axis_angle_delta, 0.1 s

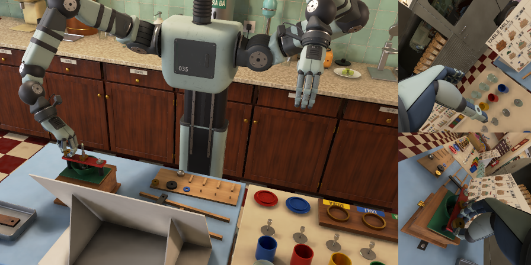R 465 -303 159, 0 0 -100, 25 97 0, 17, tips 11 22 105, 21 52 106, 5 52 105, -8 35 48. L 438 342 445, 0 0 -100, -100 0 0, 81, tips 13 10 103, 18 -89 104, 3 -89 105, -11 -90 102. Base. Camera 1241 282 776, -84 -19 -51, -25 97 6

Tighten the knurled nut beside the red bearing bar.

right position: -0.2 0.1 -0.1; rotation: -0.01 0.01 -1.00 27.5; gripper: 0.2; thumb: 0.5 2.1 -0.7; index: -0.2 -1.1 -0.4; middle: 0.0 -0.6 -0.2; ring: 0.0 0.1 -0.1
left position: 0.0 0.0 0.0
base: 0.0 0.0 0.0
